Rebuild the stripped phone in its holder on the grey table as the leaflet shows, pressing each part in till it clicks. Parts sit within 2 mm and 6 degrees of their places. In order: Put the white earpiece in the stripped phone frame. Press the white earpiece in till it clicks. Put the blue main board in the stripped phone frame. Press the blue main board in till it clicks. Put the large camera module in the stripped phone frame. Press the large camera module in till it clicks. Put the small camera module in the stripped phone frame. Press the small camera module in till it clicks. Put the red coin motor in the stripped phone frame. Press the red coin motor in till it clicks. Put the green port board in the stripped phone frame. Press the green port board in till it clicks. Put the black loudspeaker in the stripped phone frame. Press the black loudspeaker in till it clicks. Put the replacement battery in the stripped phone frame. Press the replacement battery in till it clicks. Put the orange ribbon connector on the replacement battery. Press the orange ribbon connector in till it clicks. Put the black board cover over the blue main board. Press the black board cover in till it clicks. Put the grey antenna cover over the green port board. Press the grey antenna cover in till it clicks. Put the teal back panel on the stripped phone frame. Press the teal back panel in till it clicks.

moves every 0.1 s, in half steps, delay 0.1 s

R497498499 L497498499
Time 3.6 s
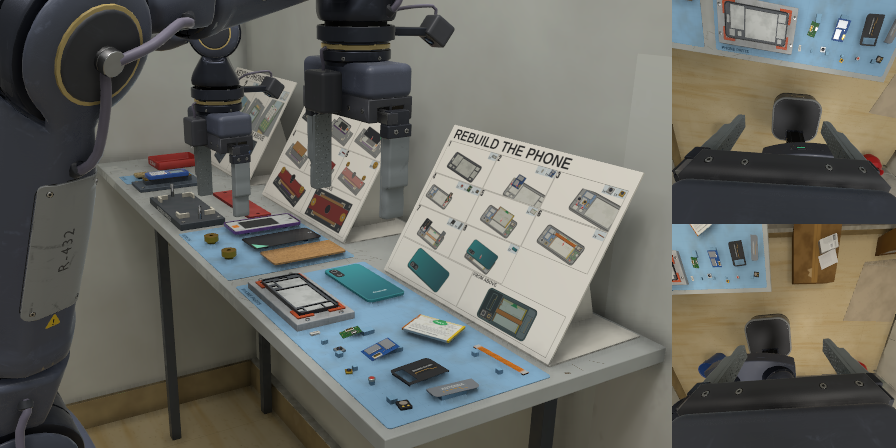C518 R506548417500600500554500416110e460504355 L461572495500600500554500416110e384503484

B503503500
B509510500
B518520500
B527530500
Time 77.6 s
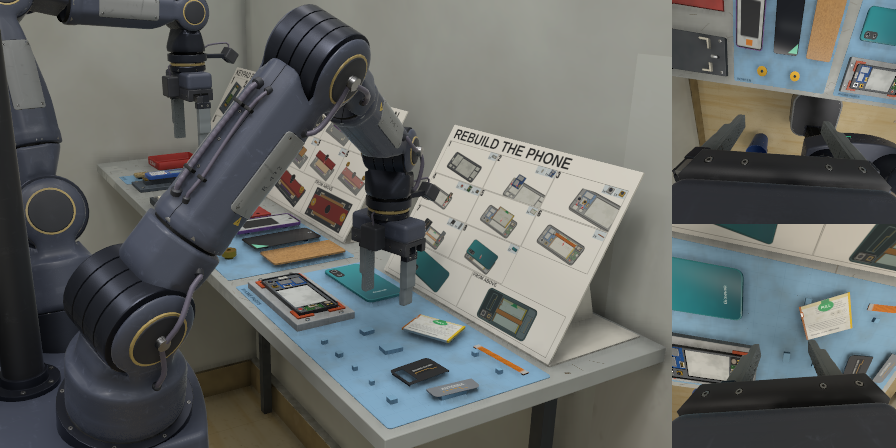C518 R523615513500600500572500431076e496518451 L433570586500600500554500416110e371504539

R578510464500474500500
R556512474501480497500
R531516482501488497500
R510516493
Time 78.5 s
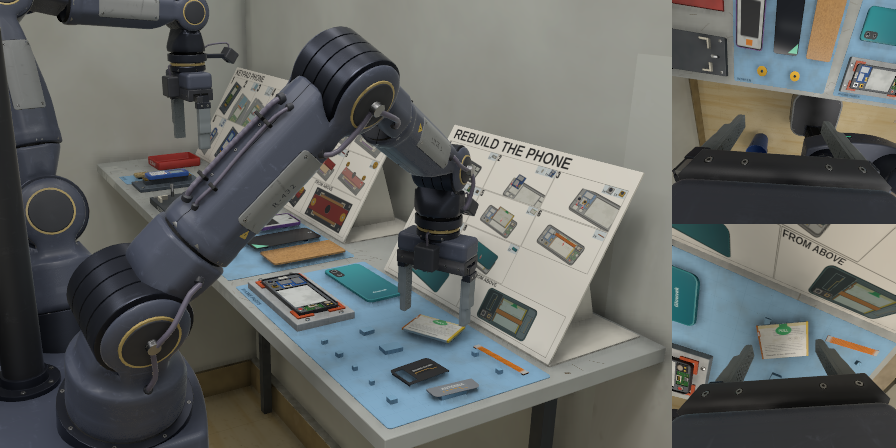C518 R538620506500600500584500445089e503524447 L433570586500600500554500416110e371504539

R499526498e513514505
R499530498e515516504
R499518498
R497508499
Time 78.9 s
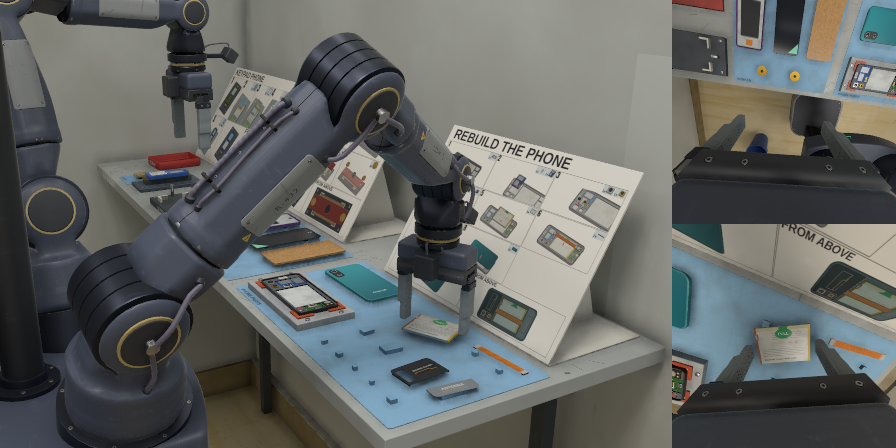C518 R538624506500600500583500445089e505526447 L433570586500600500554500416110e371504539

hold
hold
R499498498500500500485
hold
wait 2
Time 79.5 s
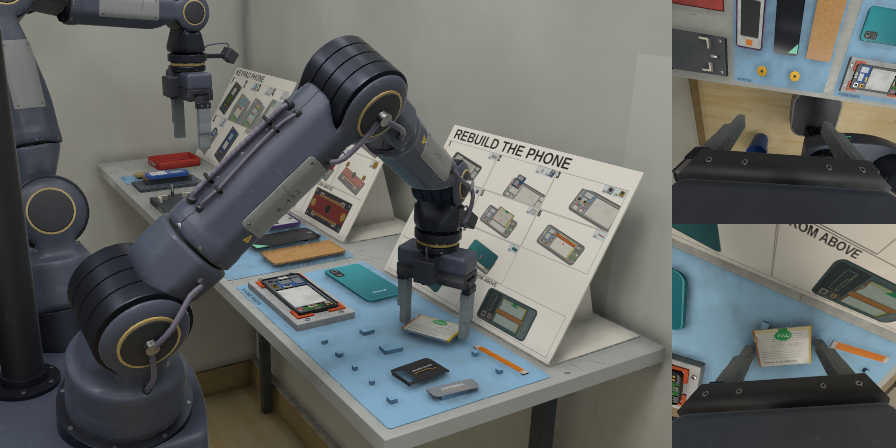C518 R538625506500600500583500445089e505526447 L433570586500600500554500416110e371504539

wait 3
R497500499500500500494
hold
hold
R497486499
R494472501
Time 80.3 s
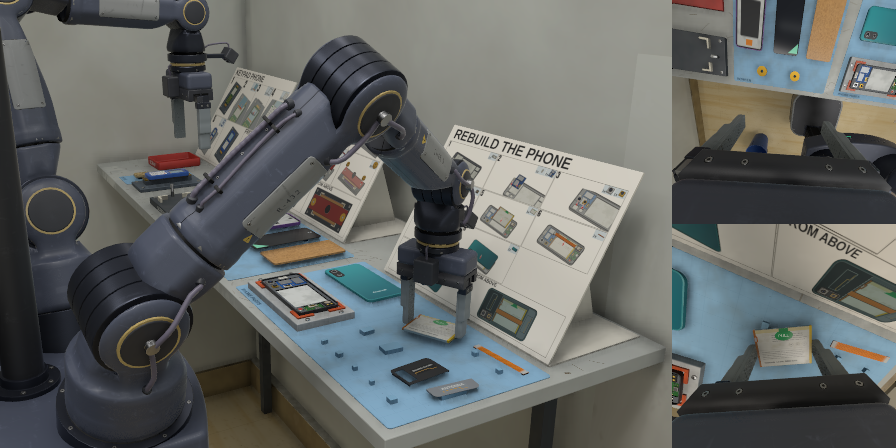C518 R538625506500600500583500445078e505526447 L433570586500600500554500416110e371504539

R476466510500508500500
R451470523500516500500
R426476536500522500500
R410482543500522500500
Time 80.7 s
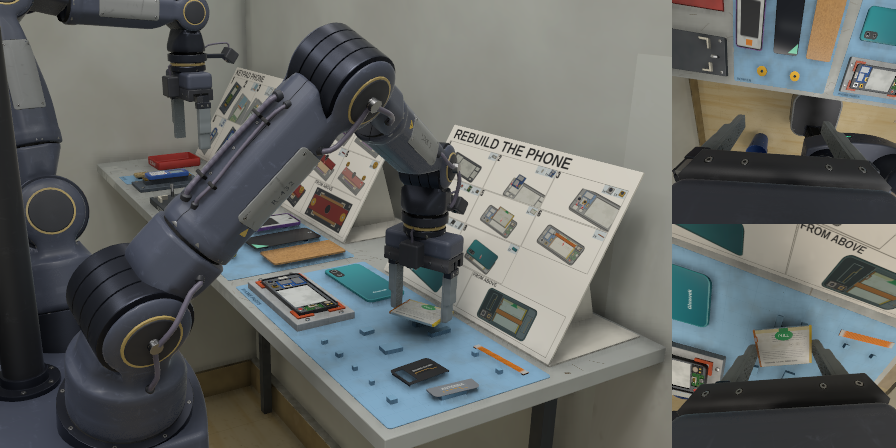C518 R532619510500600500579500439078e502523448 L433570586500600500554500416110e371504539

R399486548500524500500
R399490548500524500500
R402494546500524500500
R402498546500524500500
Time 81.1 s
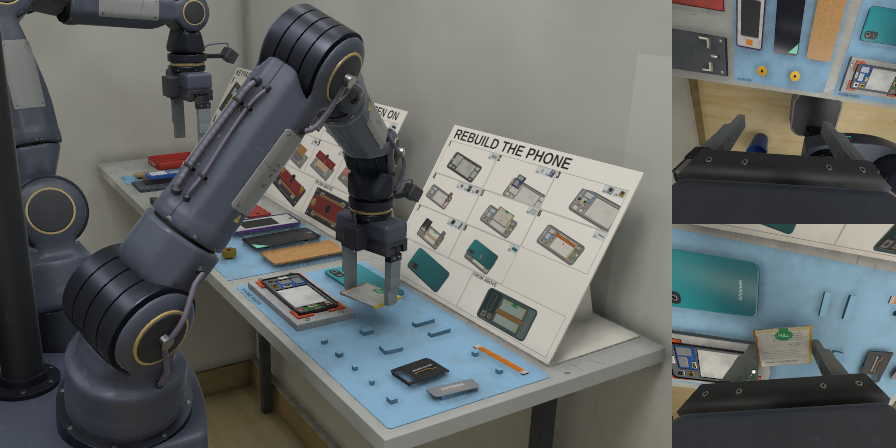C518 R512617520500600500568499426078e494518454 L433570586500600500554500416110e371504539

R399502548501524502500
R404504546501524502500
R416508538500520500500
R439510526502516499500
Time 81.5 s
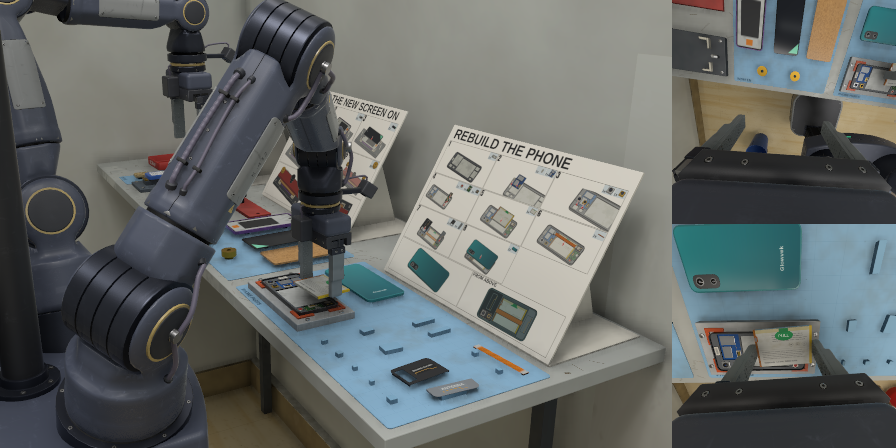C518 R492618530500600499554500416078e486517463 L433570586500600500554500416110e371504539

R466514512
R488516503501504502500
R499512498
R501504497500500500500
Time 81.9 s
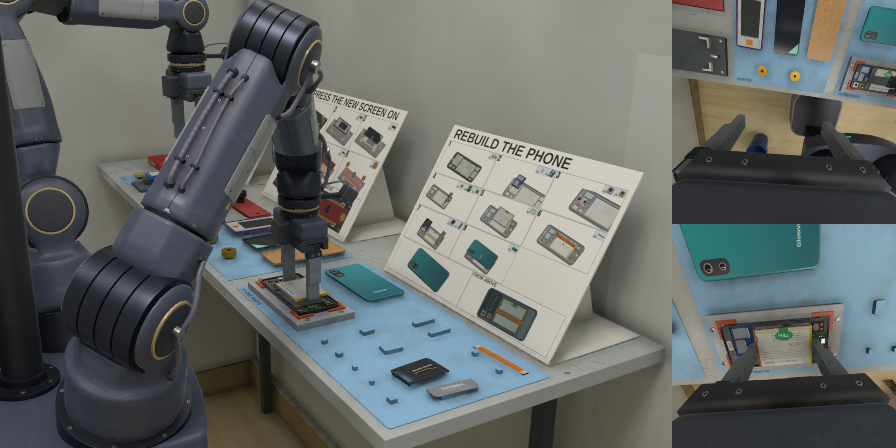C518 R486621533500600500549500413078e483517468 L433570586500600500554500416110e371504539

hold
hold
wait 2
R499502498
R499508498
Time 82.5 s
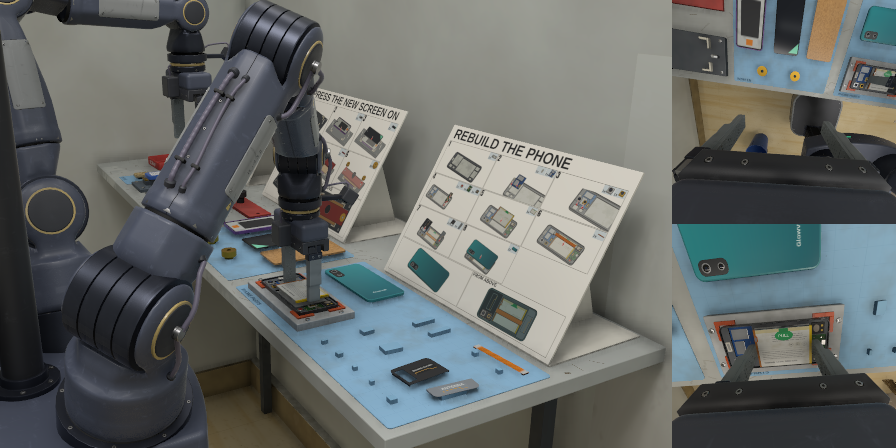C518 R486621533500600500549500413078e483517468 L433570587500600500554500416110e371504539

R499510498
R499506498500500500510
R499502498500500500505
hold
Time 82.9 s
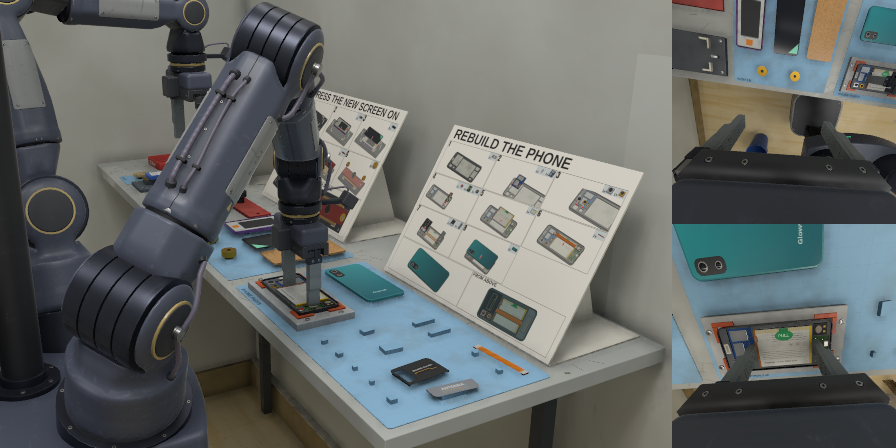C518 R486623533500600500549500413078e483518469 L433570587500600500554500416110e371504539

hold
hold
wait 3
R501494497
R502490499502500499467
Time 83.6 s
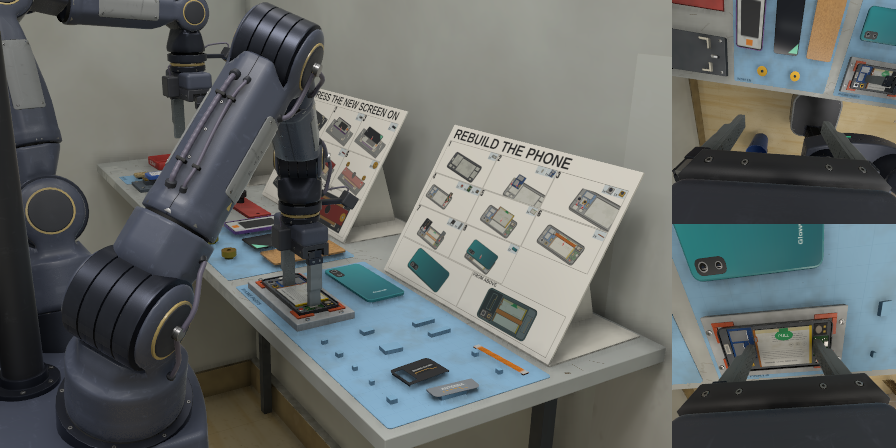C518 R486623533500600500549500413083e483518470 L433570586500600500554500416110e371504539

hold
R499496498500500500500
hold
hold
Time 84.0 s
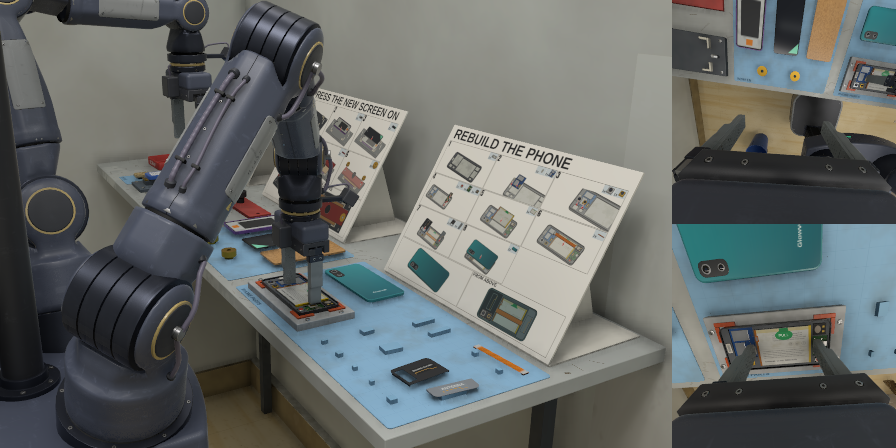C518 R486622533500600500549500413081e483518469 L433570586500600500554500416110e371504539

hold
hold
hold
R501500497
R501506497e509506501
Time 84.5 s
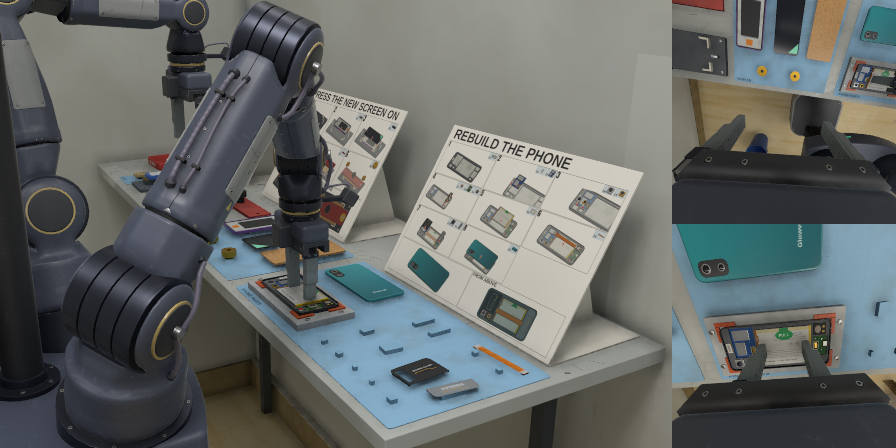C518 R486622533500600500549500413050e483518469 L433570587500600500554500416110e371504539

R499510498
R498514496
R498518496
R498520496
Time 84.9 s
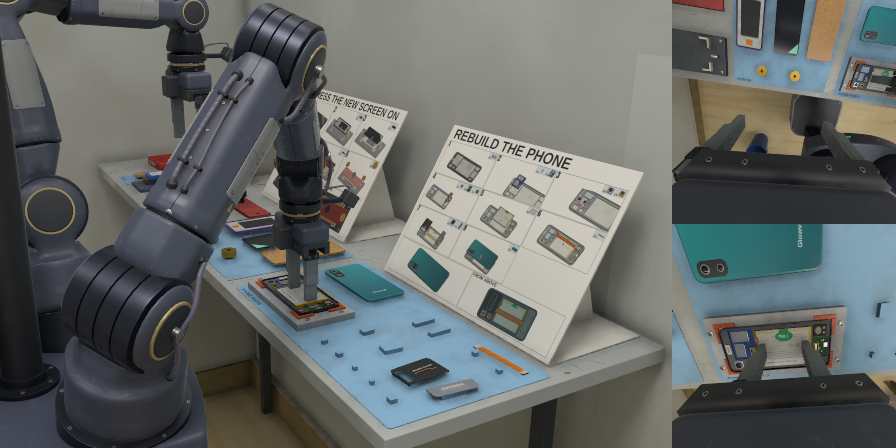C518 R486623533500600500549500413050e484518469 L433570586500600500554500416110e371504539

hold
hold
R498496496
R500476496500498500471
R515468489502486499500
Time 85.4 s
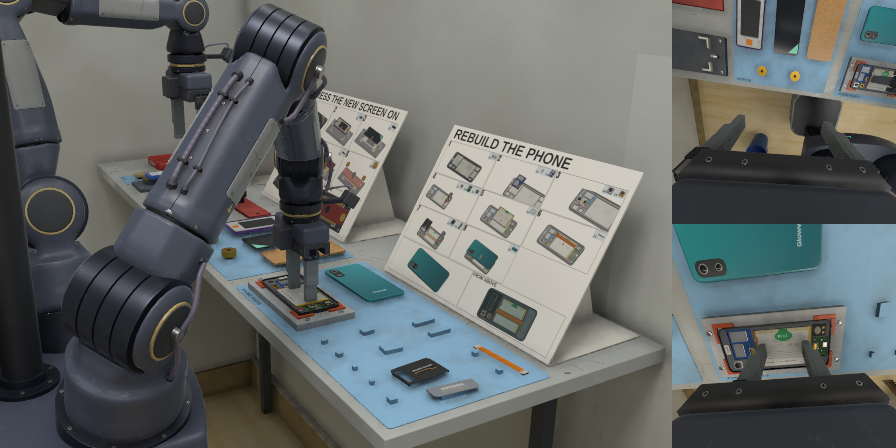C518 R486622533500600500549500413050e484518469 L433570587500600500554500416110e371504539

R532472478502474499500
R548486464500466500500
R559492460500462500500
R562494458500460500500
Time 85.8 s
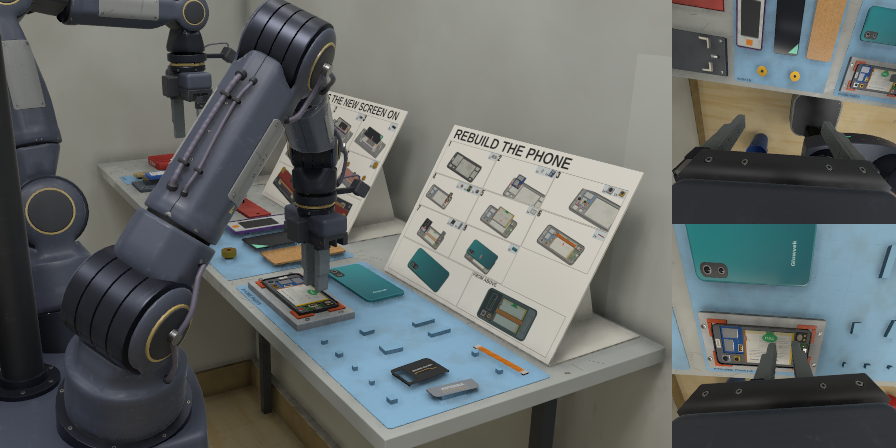C518 R494618528500600500565500424021e487517463 L433570586500600500554500416110e371504539

R562494458500460500500
R564494457500460500500
R564496457500460500500
R562498458500460500500
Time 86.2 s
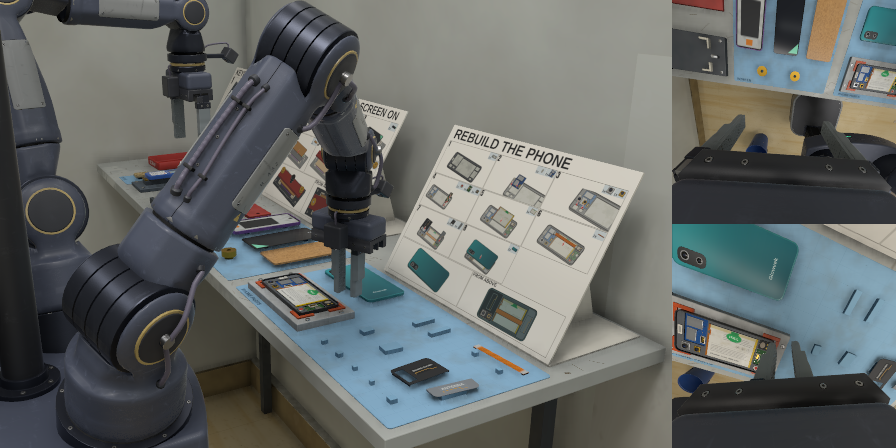C518 R507617520500600500584500445021e493517454 L433570586500600500554500416110e371504539

R564498457499460498500
R564498457499460498500
R562500456500460500500
R564500455500460500500
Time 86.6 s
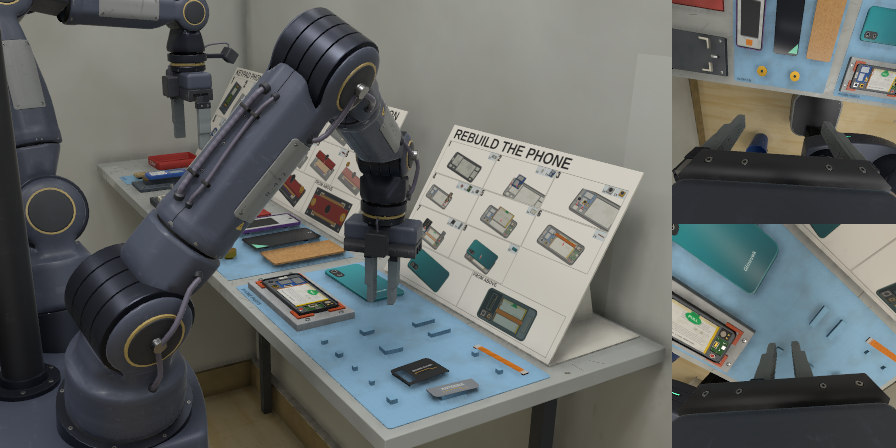C518 R520617511500600500596500472021e498519447 L433570586500600500554500416110e371504539

R562500458500460500500
R562502458500460500500
R563502460500460500500
R562502458499460498500
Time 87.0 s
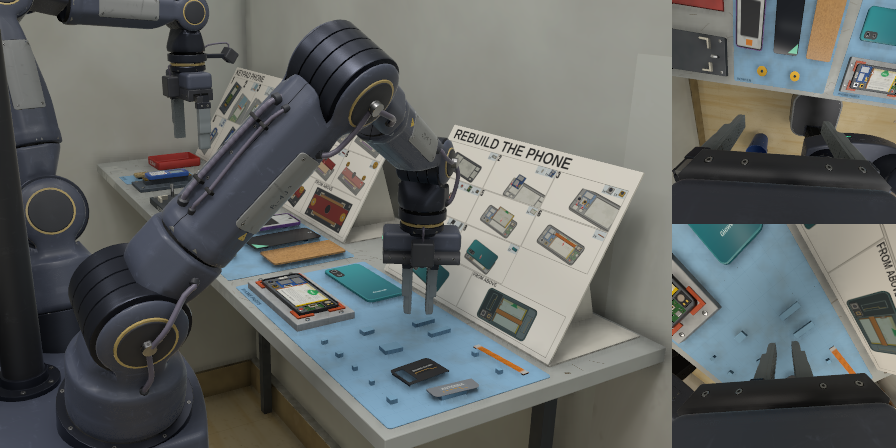C518 R533617503499600500600501500021e503522440 L433570586500600500554500416110e371504539

R564502457499460498500
R562504458500460500500e527526471
R562504458500460500500
R562506458502460499500
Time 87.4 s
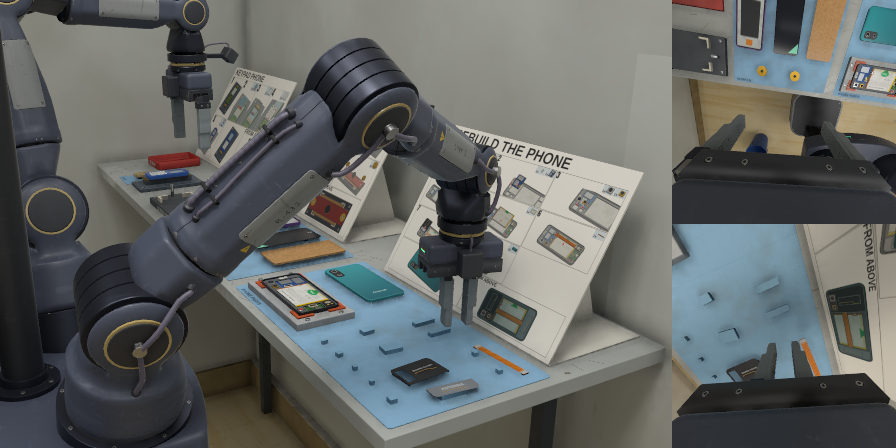C518 R547618494499600500596501528021e507526435 L433570586500600500554500416110e371504539

R559506460502462499500
R550506465499466498500
R539508474499472498500
R519512488500482500500
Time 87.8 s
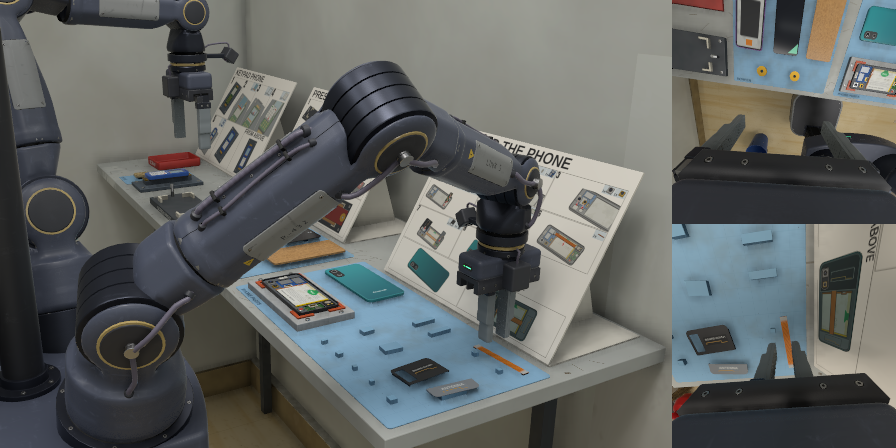C518 R558619487500600500586500552021e512531430 L433570586500600500554500416110e371504539

R506516493
R497510499
hold
hold
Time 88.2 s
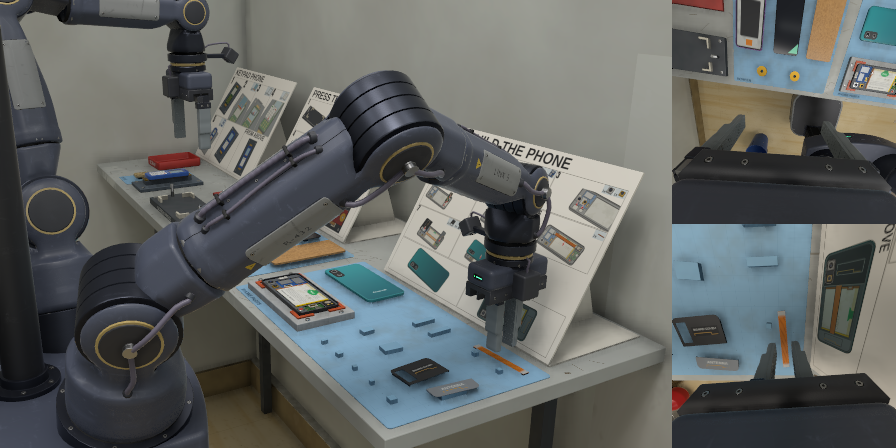C518 R560622486499600500583500556021e513533430 L433570586500600500554500416110e371504539

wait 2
R499514498
R499528498
R499530498
R499518498
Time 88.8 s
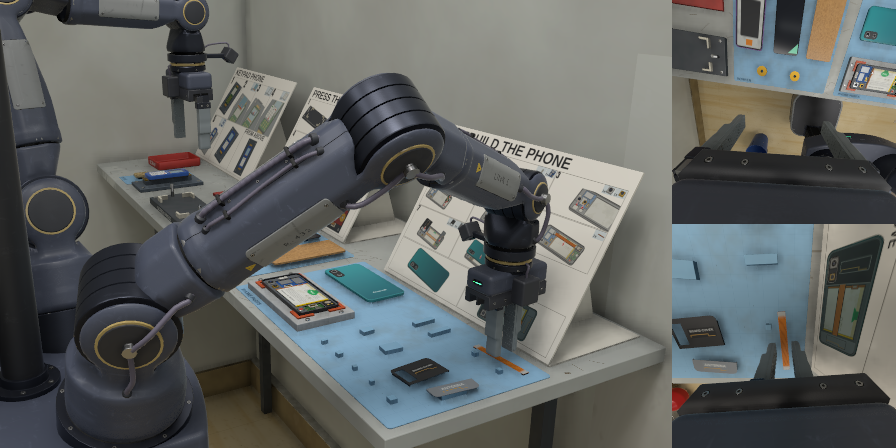C518 R560625485500600500583500556021e514534430 L433570586500600500554500416110e371504539

R497510499
hold
hold
hold
